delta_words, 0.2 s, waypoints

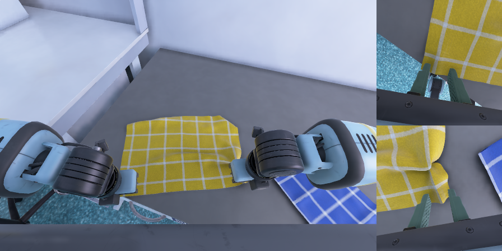R 160 485 159, -2 99 12, 99 0 11, 33. L -177 485 125, -1 99 12, 100 0 10, 33. Base. Head 0 54. Camera 1265, 0 81 58, 100 0 0

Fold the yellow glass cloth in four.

R right 4 up 6 away 1 tipaway 0 open 4 L left 4 up 6 open 4 B500500500
